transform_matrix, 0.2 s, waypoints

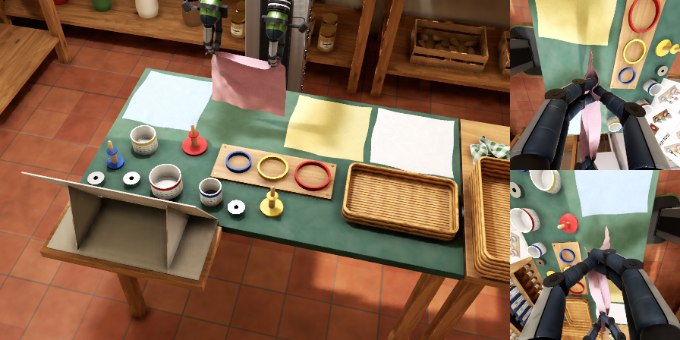R 475 -90 282, 11 0 -99, -99 0 -11, 0, tips 0 -4 144, 12 2 145, -12 4 146. L 473 93 267, 11 1 -99, 99 0 11, 0, tips 0 4 145, 12 -4 146, -12 -3 146. Base. Camera 1642 294 1187, -63 -13 -76, -23 97 1
right matrix: -0.001 -0.994 0.105 0.475 -1.000 0.001 -0.001 -0.090 0.001 -0.105 -0.994 0.282; gripper: 0.000; thumb: 0.000 -0.004 0.144; index: 0.012 0.002 0.145; middle: -0.012 0.004 0.146
left matrix: 0.001 0.994 0.108 0.473 1.000 -0.001 0.006 0.093 0.006 0.108 -0.994 0.267; gripper: 0.000; thumb: 0.000 0.004 0.145; index: 0.012 -0.004 0.146; middle: -0.012 -0.003 0.146
base: 0.000 0.000 0.000

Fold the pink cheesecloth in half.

right matrix: -0.001 -0.995 0.104 0.475 -1.000 0.001 -0.002 -0.090 0.001 -0.104 -0.995 0.292; thumb: 0.000 0.027 0.122; index: 0.012 -0.022 0.132; middle: -0.012 -0.021 0.132
left matrix: 0.001 0.994 0.107 0.475 1.000 -0.002 0.007 0.093 0.007 0.107 -0.994 0.277; thumb: 0.000 -0.029 0.122; index: 0.012 0.022 0.130; middle: -0.012 0.023 0.130
